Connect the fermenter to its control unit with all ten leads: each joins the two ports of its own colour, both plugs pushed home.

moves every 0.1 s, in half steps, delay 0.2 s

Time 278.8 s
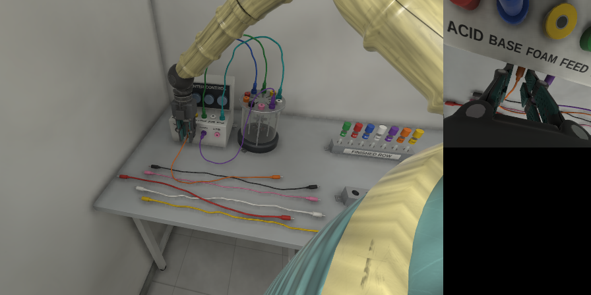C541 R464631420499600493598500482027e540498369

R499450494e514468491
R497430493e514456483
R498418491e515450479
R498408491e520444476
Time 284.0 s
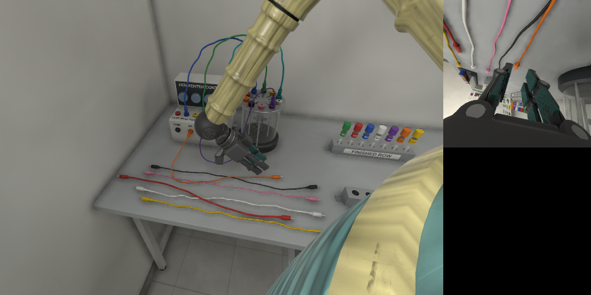C541 R531632381572569504495500600030e551490370

R545522500502502464500e446554502
R535528500502502472500e454552502
R525534500503502480500e464552504
R515532499501500488500e480544508
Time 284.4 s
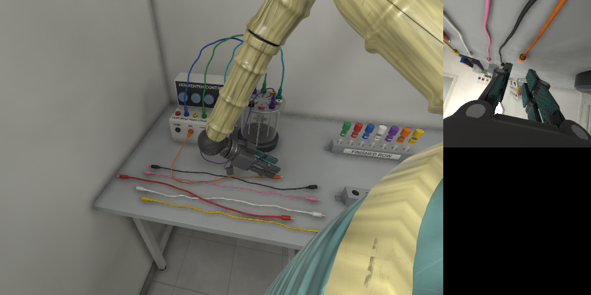C541 R542636381589546502498500600030e540501371

R504526499
R500514498
hold
R500502500
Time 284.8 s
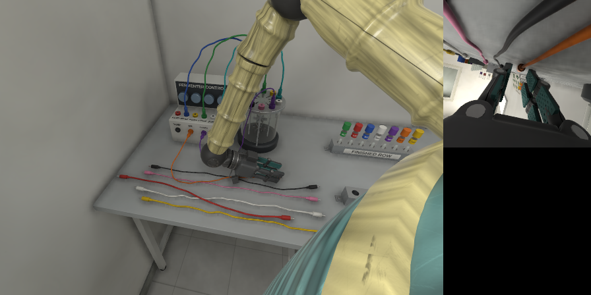C541 R545643381593537501499500600030e535510372

hold
R500502500500500502470
hold
hold
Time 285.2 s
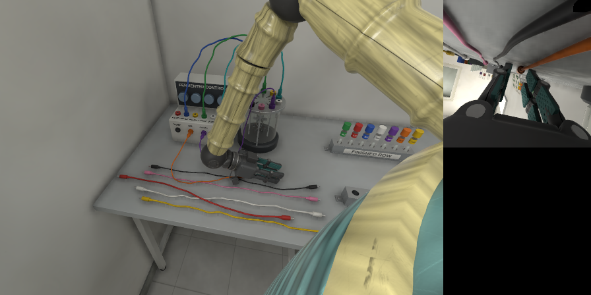C541 R545643381593537502498500600030e535510372

R500502500502500500500
hold
hold
hold
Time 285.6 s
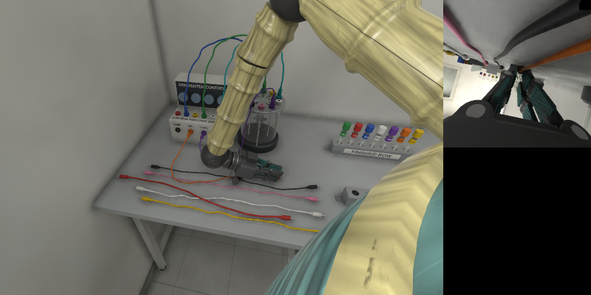C541 R545643381593537501498500600012e535510372

hold
R500476500
R499450498499500504500
R494430482500500510500e536424486
R489418469500500516500
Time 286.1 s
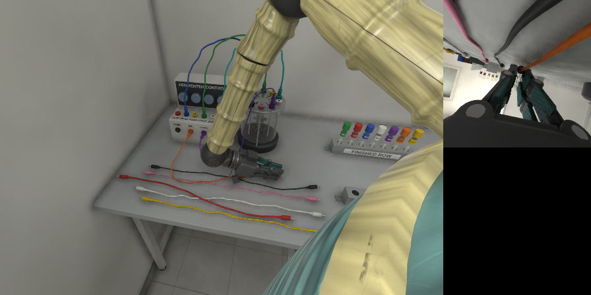C541 R545640381593538502498500600012e535508372

R484412461499500522500
R482408455498502526500e569396469
R482408453498502526500e578400467
R484408455498500526500e579404461
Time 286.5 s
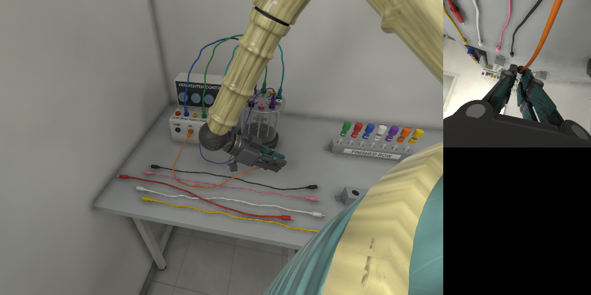C541 R542622374586550503497499600012e544488366

R482408453498500526500e584410458
R480408452498502526500e590418455
R481406459498502528500e599424453
R483404467497500530500e611432454
